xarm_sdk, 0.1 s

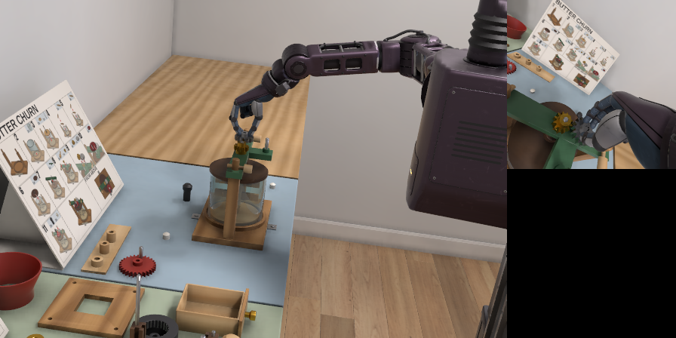R 494 -406 220, 0 2 -100, 100 -3 0, 12, tips 13 26 105, 20 51 105, 6 51 105, -8 36 47, -18 35 43. Base. Camera 157 967 710, 20 -90 -38, -96 -26 10
arm.set_servo_cartesian([493.7, -406.5, 219.9, 179.9, -1.4, 88.4])
arm.set_gripper_position(130)
arm.move_thumb(13.0, 26.2, 104.5)
arm.move_index(20.5, 51.0, 105.3)
arm.move_middle(5.6, 51.2, 104.9)
arm.move_ring(-8.2, 35.6, 46.9)
arm.move_little(-18.3, 35.4, 42.6)
base.move(0.0, 0.0, 0.0)

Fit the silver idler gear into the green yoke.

arm.set_servo_cartesian([493.8, -406.4, 215.3, 179.9, -1.4, 88.4])
arm.set_gripper_position(5)
arm.move_thumb(14.6, 40.8, 100.1)
arm.move_index(18.5, 43.5, 103.1)
arm.move_middle(5.2, 44.6, 102.1)
arm.move_ring(-8.3, 34.9, 47.4)
arm.move_little(-18.0, 35.4, 42.5)
base.move(0.1, 0.1, 0.0)
